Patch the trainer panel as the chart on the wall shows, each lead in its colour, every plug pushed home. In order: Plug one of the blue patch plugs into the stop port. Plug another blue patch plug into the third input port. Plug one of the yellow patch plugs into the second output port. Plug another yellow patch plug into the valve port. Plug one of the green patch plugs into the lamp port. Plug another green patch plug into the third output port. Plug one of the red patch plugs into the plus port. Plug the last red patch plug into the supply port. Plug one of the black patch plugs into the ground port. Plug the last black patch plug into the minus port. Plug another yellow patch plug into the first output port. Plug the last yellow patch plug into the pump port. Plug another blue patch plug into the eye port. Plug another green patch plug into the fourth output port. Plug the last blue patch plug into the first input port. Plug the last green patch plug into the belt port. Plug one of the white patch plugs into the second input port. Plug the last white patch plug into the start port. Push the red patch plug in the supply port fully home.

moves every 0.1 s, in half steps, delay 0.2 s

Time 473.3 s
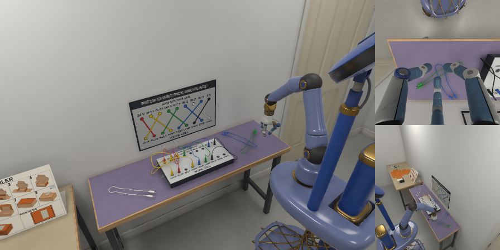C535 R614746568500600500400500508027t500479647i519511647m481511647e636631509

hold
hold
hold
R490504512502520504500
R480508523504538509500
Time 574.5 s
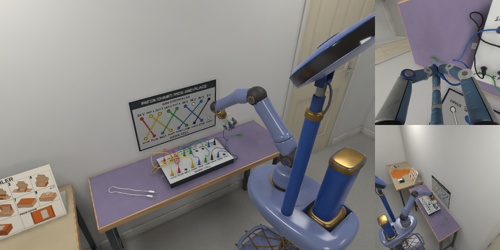C535 R556739581542584534409537520008t500490644i512504645m487504646e573643508

R402500475525528550500
R403506477523528551500
R406510478519528551500
R411516478517528552500
R413520479515528553500
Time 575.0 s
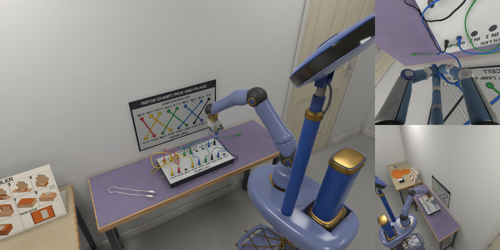C535 R530739575514588546413489548008t500490644i512504645m487504646e571640499

R416528480513528554500
R420538480512526555500
R430556481510526555500
R442570482507524555500
R461578488506518544500
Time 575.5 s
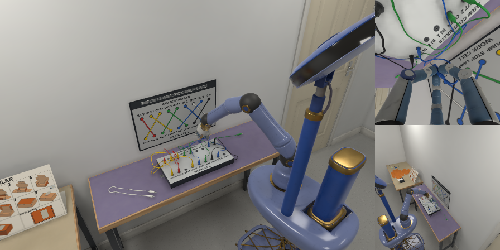C535 R507746570487582556444447564008t500490644i512504645m487504646e562643491

R477578494505510529500
R491564500503504514500
R499548503
R501526502
hold
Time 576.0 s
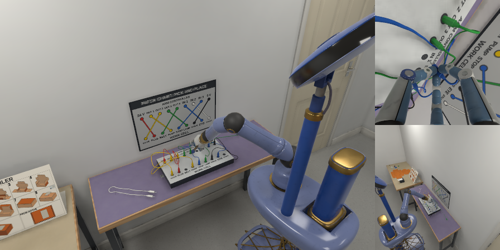C535 R499764568472574561469433568008t500490644i512504645m487504646e543660478

hold
R503500501
hold
hold
hold
R503506501
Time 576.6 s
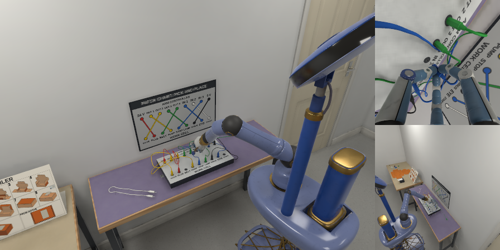C535 R499767568472574561469433567008t500490644i512504645m487504646e540663477

R505512502501500502500
R505512502
R502510499
R500508500
R500506500
R500506500
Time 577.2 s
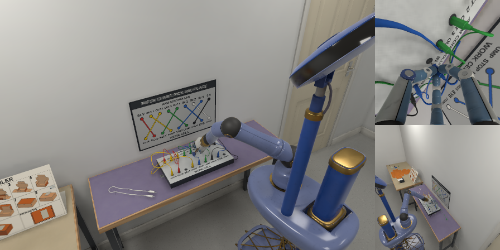C535 R500769568471574561469433567008t500490644i512504645m487504646e539665476

R502506499i493500497
R500504500
Rm507498497
R500502500i493498498
hold
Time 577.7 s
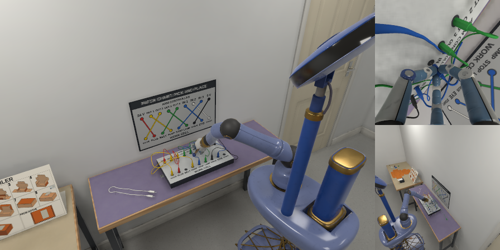C535 R500770568471574561469432567008t500490644i511505645m487505646e538666476

Ri493498497
Rm507499497
hold
hold
R500502500t500502499i490496495m510497495
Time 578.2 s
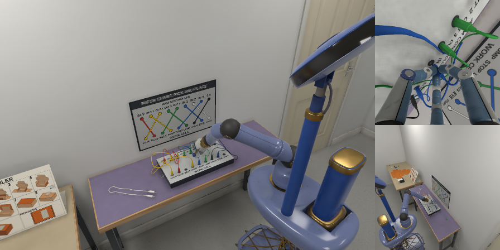C535 R500770568471574561469432567008t500490644i511505646m487505646e538667476

R500506500t500503498m511496494
R500508500
R498508501t500502499i489496495
Ri489496494
R501504502
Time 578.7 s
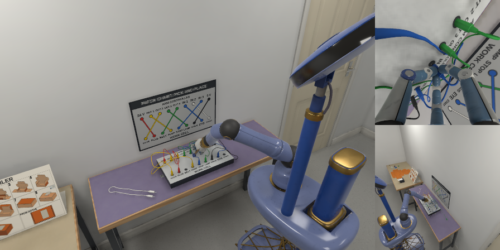C535 R500771568471574561469432567006t500492643i511504646m488504645e538667475

Rm511497495
hold
Ri492497496m508498496
Rt500501500i497499499m503499499
Rt500499500i501500500m499500500
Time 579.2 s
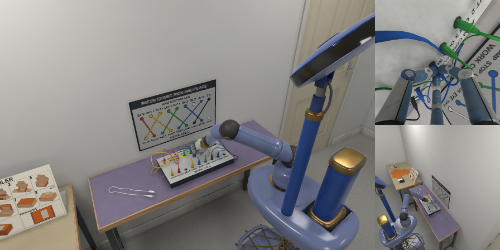C535 R500772568471574561469432567006t500492643i511504645m488504645e537668476

Rt500498500i501501500m499500500
Rt500497500i501501500m498501500
Rt500497501i502502500m498502500
Rt500497500i503502500m497502500
hold
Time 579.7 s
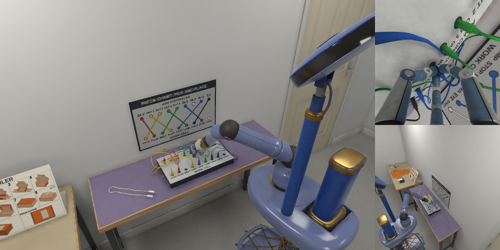C535 R500772568471574561469432567009t500491643i513505646m486505645e537668476

Rt500497500i502502500m499501500
Rt500495502i501502501m500502501
R500500500497504499500t500494503i501503501m500503501
R499498503480524501500
R496492506463548503500t500497501m499502500
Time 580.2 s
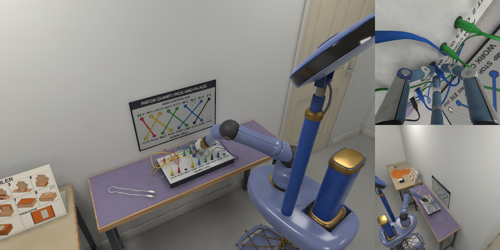C535 R500772568472574561469433567018t500485644i516508646m484507646e537668476

R496480513451566505500t500498501i501501500
R495476512443574506500
R494478510441572507500
R496482509443568506500
R496486509449560505500
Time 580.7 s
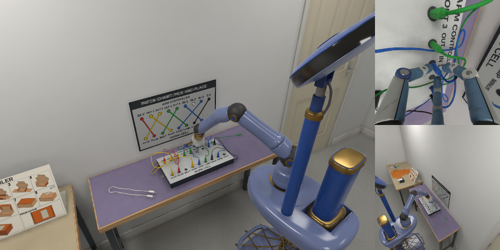C535 R499769569494592538512463592023t500480647i517510646m483510646e550660500

R497490508458552505500
R498494505469540505500
R500496504479526504500
R501498502489512501500
R501498502496504500500
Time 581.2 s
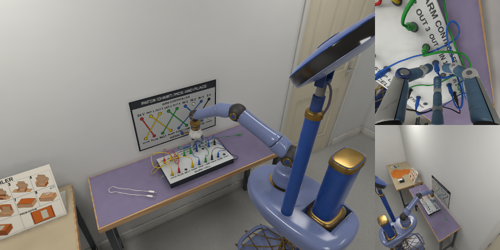C535 R499767570500600505553495585023t500480647i517509646m483510646e554671517

Ri500501501
R500500500
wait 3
Ri500501500
hold
Rt500502500i497499500m501499501
R502500499t500505500i495497500m503498501
R503502501t500505500
Rt500505500i495497500m505497500
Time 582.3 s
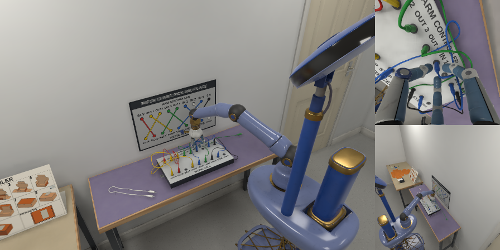C535 R499766570500600500557500582023t500481647i517510647m483510646e554673519

Rt500505500i494497500m505497500
R502500499t500505500m505497500
Rt500505500i494497499m506497499
R500502500i494497499m506497499
R500502500t500500499i494497499m501499499
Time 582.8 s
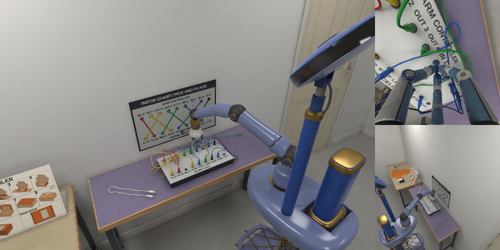C535 R499767570500600500557500582007t500488647i509505647m489506647e554673519

R501504497t500505498i495497497m506497497
R503508496t500511495i488493492m513493493
R501510497t500516492i483490487m519489488
R501514497t500516491i481490487m520489487
R501520497
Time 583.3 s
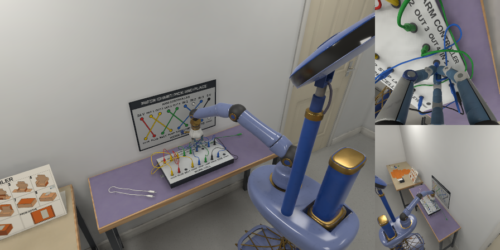C535 R499767570500600500557500582002t500490647i506503647m491506647e554673519

R502524499t500515492
R502524499i482490488
hold
hold
hold
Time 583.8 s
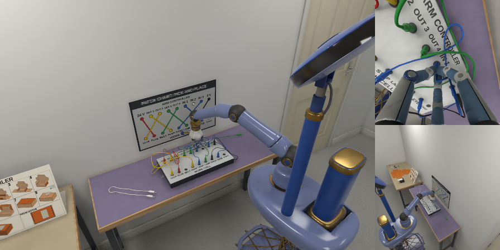C535 R499769570500600500557500582001t500491646i505503646m491506647e554674519

hold
R502510499t500513493i484491489m517489489
R502506499t500504496i494497495m508495494
R502504499t500492499i507504499m495502498
R502502499t500488500i512507500m490505500
R502496499t500488501i513508501m489506501
R500488500i512508501m492504501
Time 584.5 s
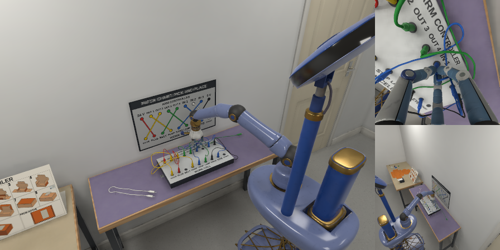C535 R499769570500600500558500582006t500487645i508504645m490506645e554674519

R500480500t500498500i509506501m497501500
R500470500
R500454500t500501500i503502501
R501440502500498500500i500501500
R510434506502484495500i499500500
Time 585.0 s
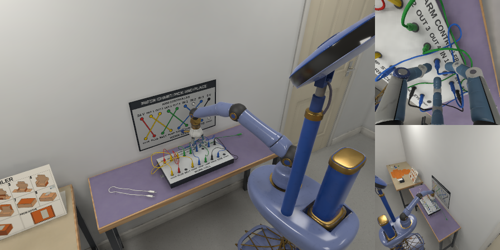C535 R499764569500600500557500582031t500478646i523513646m481511646e555672518

R522436513504468489500i497499500
R533454521504454485500i496498500
R538472528502446481500i496497500
R545484531501442479500
R551488535498442479500
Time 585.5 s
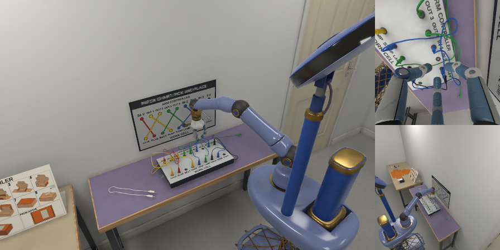C535 R504749573507600504534494594029t500479646i521512647m481511646e557666517

R554490536497442477500
R555494538495444476500
R555498539495444476500
R558498540493444477500
R560500539490446476500
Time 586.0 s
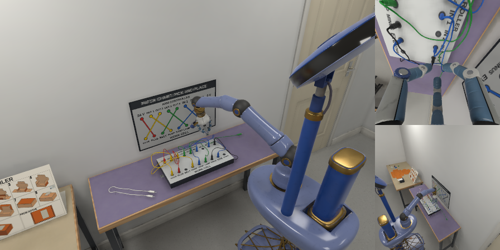C535 R517747582522597509486494599027t500479646i519511647m481511646e559667520

R561502541489446474500
R562504543488446472500
R562504543486446471500
R561506541484446472500e516514523
R561510541481448471500
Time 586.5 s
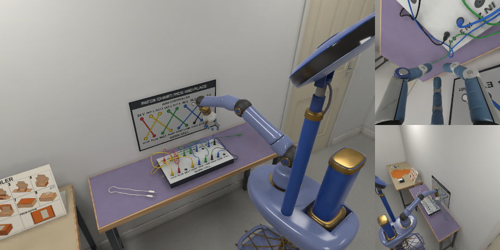C535 R534747594538591516437513576027t500479646i519510647m481511646e562670525

R560512539481450471500
R557514538481452471500
R557520538479452471500
R557526538476452470500
R555532538473452469500
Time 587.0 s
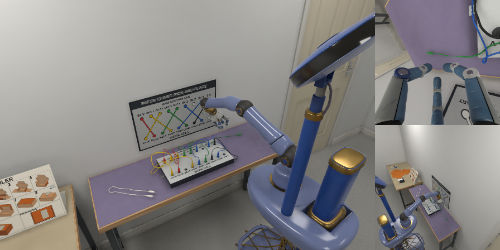C535 R551750605552583521417542536027t500479646i519510647m481511646e566674530

R553540534472454467500
R549556531472456467500
R546570529473458469500
R538580521479470477500
R530580514487482484500
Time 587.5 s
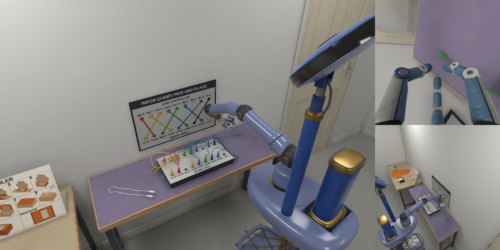C535 R565761614564572526428568488027t500479646i519510647m481511646e568684535

R518564509494490492500
R509544504499496498500
R504522500
hold
hold
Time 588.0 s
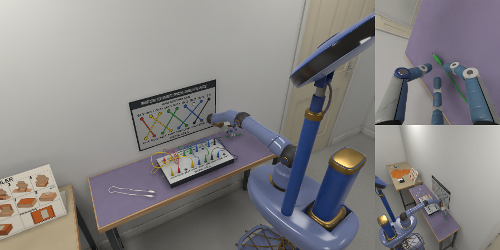C535 R571777617568568528438574474027t500479646i519510647m481511646e567698538

hold
hold
R521506512499500503500
R545514522
R552526523497500504500
R541534520498500505500
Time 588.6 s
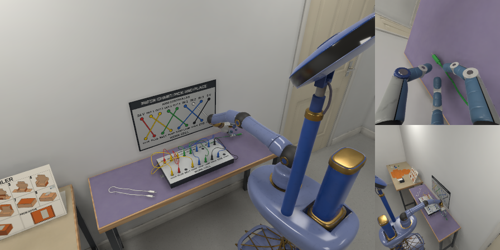C535 R571777618568568528437573474027t500479646i519510647m481511646e568698539

R526534512
R513528507
R505516502
R503506501m500501501
hold
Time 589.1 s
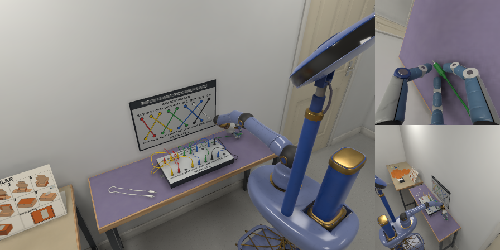C535 R581785623566570527435571473026t500479646i518510646m481510646e573703542

Ri500503501
R503504501i500504501
Rm500503501
Ri500505501
Rm500504502
Rt500502500i498502501m502502501
Rt500505500i496500501m504499501
R504506500m504499500
Rt500505500i495499500m505499500
R504506500t500505500i495499500m505499500
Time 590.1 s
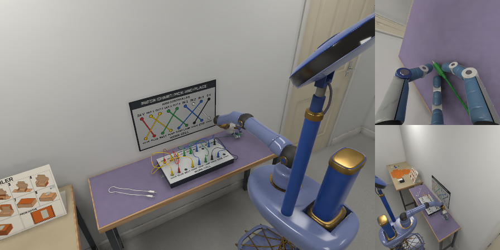C535 R581786623565570527435571473020t500482646i517508647m484508647e573703542

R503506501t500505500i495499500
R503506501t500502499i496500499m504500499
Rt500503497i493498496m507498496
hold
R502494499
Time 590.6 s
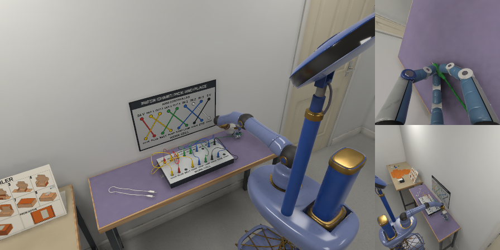C535 R582786623565570527435571473010t500488646i513504646m488505646e573703542

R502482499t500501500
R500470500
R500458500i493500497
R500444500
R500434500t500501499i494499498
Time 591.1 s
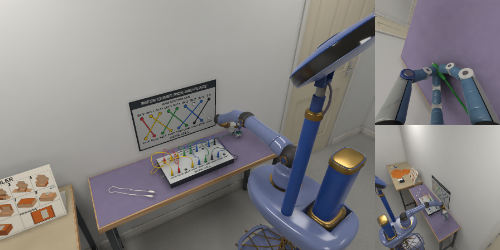C535 R582782623565570527435571473008t500490644i513504645m488504645e574700542

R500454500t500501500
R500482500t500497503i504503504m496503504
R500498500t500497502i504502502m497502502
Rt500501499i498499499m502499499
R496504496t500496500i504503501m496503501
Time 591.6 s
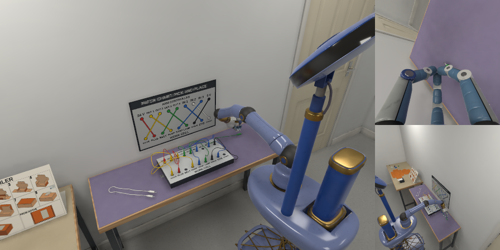C535 R582772623565570528435571473002t500490645i507504644m492504644e574691541

R469528487t500491501i509505502m491506502
R444550477t500490502i510506502m490506502
R453540481
hold
hold
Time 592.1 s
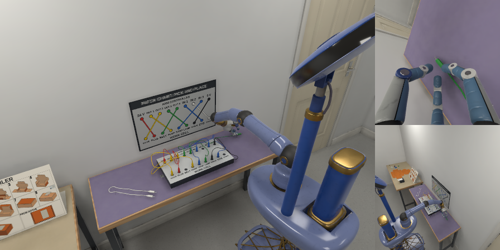C535 R574779619566570527435571473023t500480647i517510646m483510646e571697540

hold
hold
R517506507500502500500
R532512515500506500500
R536518518500508500500
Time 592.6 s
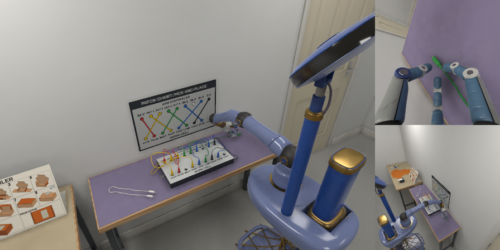C535 R573779619566570527435571473026t500479647i518511646m482511646e570699540

R530522514500508500500
R518526509500506500500
R510526506
R505516502
hold
